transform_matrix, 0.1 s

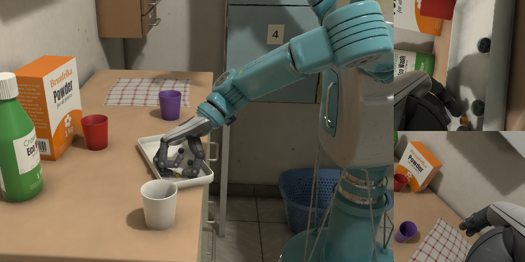R 457 35 348, 0 0 -100, 100 0 0, 96, tips 15 -12 123, 21 106 124, 4 106 125. L 557 440 4, 4 55 -83, -100 1 -3, 7, tips 17 -31 106, 18 -63 107, 6 -43 75. Camera 474 1185 474, 5 -90 -43, -100 -6 1
right matrix: 0.002 1.000 0.000 0.457 1.000 -0.002 0.001 0.035 0.001 0.000 -1.000 0.348; gripper: 0.096; thumb: 0.015 -0.012 0.123; index: 0.021 0.106 0.124; middle: 0.004 0.106 0.125
left matrix: 0.010 -0.999 0.035 0.557 -0.835 0.011 0.549 0.440 -0.549 -0.035 -0.835 0.004; gripper: 0.007; thumb: 0.017 -0.031 0.106; index: 0.018 -0.063 0.107; middle: 0.006 -0.043 0.075

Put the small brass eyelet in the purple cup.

right matrix: 0.002 1.000 -0.001 0.457 1.000 -0.002 0.001 0.036 0.001 -0.001 -1.000 0.348
left matrix: 0.009 -0.999 0.033 0.557 -0.836 0.011 0.549 0.440 -0.549 -0.033 -0.835 0.001; thumb: 0.018 -0.033 0.107; index: 0.018 -0.061 0.108
